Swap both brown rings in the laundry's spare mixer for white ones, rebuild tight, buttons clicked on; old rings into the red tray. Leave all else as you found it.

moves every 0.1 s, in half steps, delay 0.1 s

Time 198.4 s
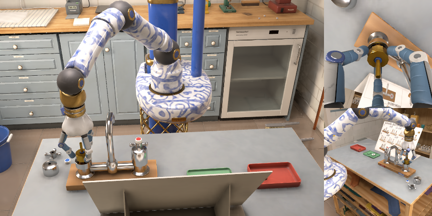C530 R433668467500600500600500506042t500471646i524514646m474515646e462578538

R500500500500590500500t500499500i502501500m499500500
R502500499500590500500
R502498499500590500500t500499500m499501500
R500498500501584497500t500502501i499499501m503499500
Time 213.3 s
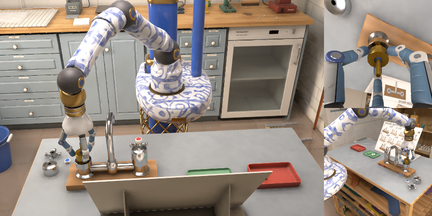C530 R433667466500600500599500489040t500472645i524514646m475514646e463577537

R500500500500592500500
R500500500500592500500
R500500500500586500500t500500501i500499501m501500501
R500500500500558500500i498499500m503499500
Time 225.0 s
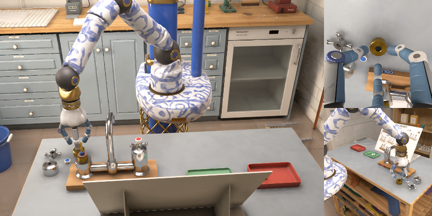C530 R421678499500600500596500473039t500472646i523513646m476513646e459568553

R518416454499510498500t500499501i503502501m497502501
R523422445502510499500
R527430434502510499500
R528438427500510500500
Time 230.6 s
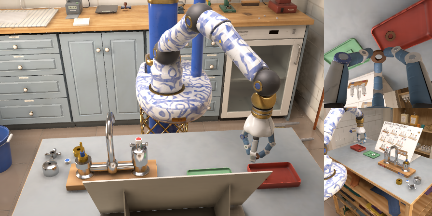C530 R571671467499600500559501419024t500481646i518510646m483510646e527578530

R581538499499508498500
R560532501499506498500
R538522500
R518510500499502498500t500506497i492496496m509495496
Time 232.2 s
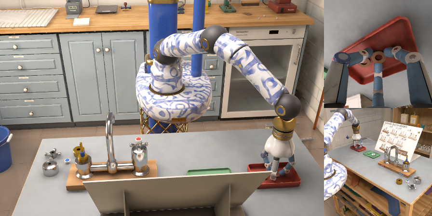C530 R587690467500600500556500417025t500480646i518511646m482511646e540595525

R500498500500498500500t500499500i501501500m499501500
Rt500498500i502501500m499501500
Rt500497500i502501500m498501500
Rt500497500i503501500m498501500
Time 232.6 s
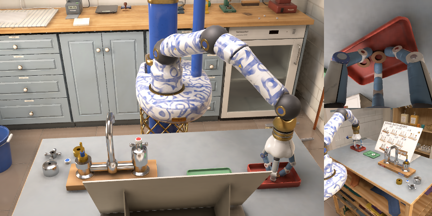C530 R587690467500600500556500417029t500478646i520512646m481512646e540595525

Rt500497500i502501500m498501500
R499498498t500497500m497501500
R498482501t500496500i502502500m497501500
R498466501
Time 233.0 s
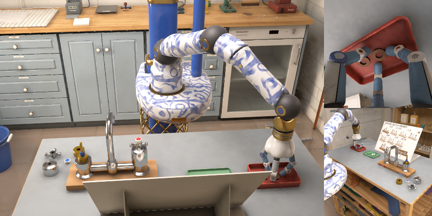C530 R587689467500600500556500417035t500474646i522513646m478513646e540595525

R491456500500496500500
R479454499500492500500m499501500
R449460495500486500500
R421468493500480500500
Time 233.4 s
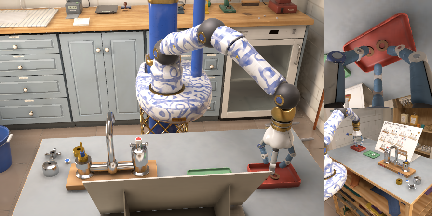C530 R585681467500600500559500419039t500472646i524514646m477514646e537590527

R403480490500478500500
R395490492501476502500
R392498491501474502500
R391504489501476502500
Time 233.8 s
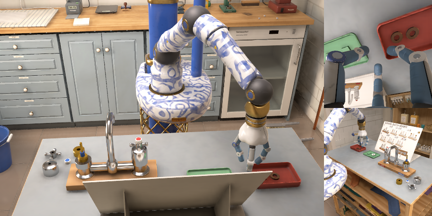C530 R562676465500600500573500432040t500472646i524514646m476514646e525580528

R391508489501476502500
R393512488501476502500
R401520491500476500500
R414524492500480500500
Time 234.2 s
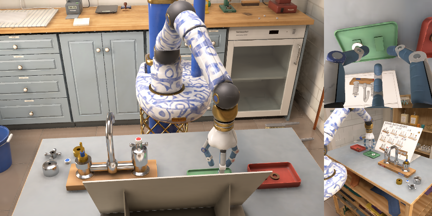C530 R541678463500600500583500445040t500472646i524514646m476514646e511576528

R446524494501488502500
R474522497499492503500
R491514500
R498504501500500500500
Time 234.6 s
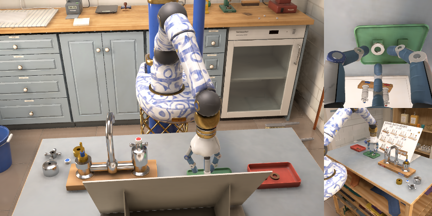C530 R528684462500600500589500455040t500472646i524514646m476514646e505576526

hold
R500500500
R500502500
R501510502
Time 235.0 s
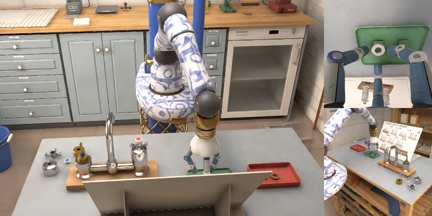C530 R528684462500600500589500455040t500472646i524514646m476514646e504577526

R501520506t500502500i499499500m502499500
R501524506t500508500i494496500m506496500
R501522502t500501500i499499500m501499500
R500514500t500504498i494496498m506496498
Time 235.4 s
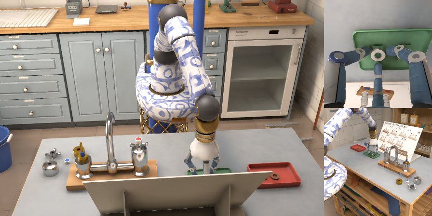C530 R528688463500600500589500455036t500474646i523513646m478513646e505578525

R500504500t500503500i498499500m503498500
Ri497498501m498501501
hold
Rt500499500m499501500
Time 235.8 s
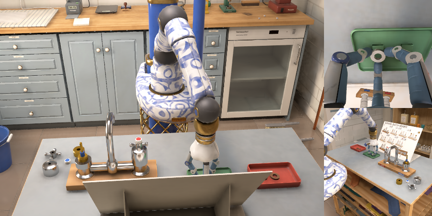C530 R528689463500600500589500455027t500478646i519511646m481511646e505578525

Rt500502499i496498498m505497499
R500498500t500503498m506496498
R500486500i496498497m506497498
R496468502i497498498
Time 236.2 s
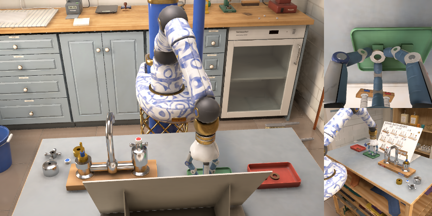C530 R528690463500600500589500455026t500479646i517510646m481511646e505579525

R481448502t500504499i496497498m505497498
R465432501t500505499i495496498m506496498
R445424501
R433424503t500506497i494496497m506496497
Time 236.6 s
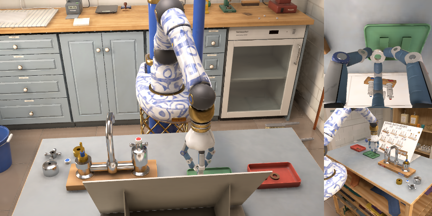C530 R523677463500600500589500455025t500479646i518510646m482511646e502573529

R425428504t500507497i493495497m507495497
R420432504t500508497i492495496m509494496
R417434502
R415438502
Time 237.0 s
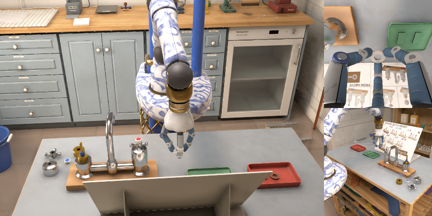C530 R508663464500600499589499455025t500480646i517510646m482510646e495566537

R413442503
R410444502
R410448502
R409450503
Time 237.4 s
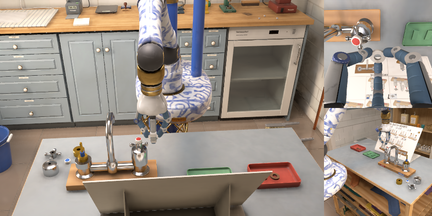C530 R487648464501600500589499455024t500480646i517510645m483510646e488563542

R407454504
R404458503501498502500
R402464502
R400472503
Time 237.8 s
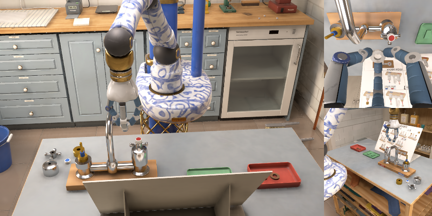C530 R466638465500600500590500456024t500480646i517510645m483510646e482563544

R398484504
R398496504i493494497
R410516502
R426536502
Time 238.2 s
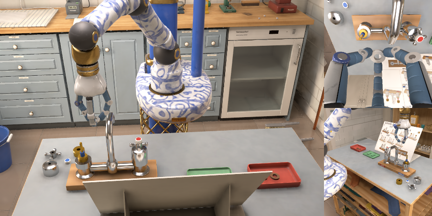C530 R446635466500600500590500456024t500480646i517510645m483510646e473567543

R447556500t500507497i494496498m506495497
R464568499t500505497i496497498m504496497
R482564500t500506497i495496498m505495497
R494552501t500507497i493495497m507495496
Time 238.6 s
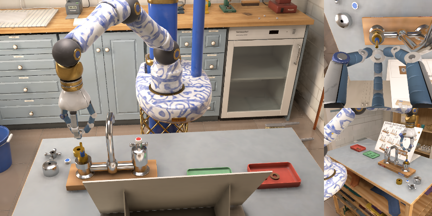C530 R433648466500600501590500456025t500479646i518510646m483510645e466573540

R498544501t500508497i492495496m508494496
R500542500t500507497i494496497m506495497
R500540500t500505498i496497498m504496498
R502534499
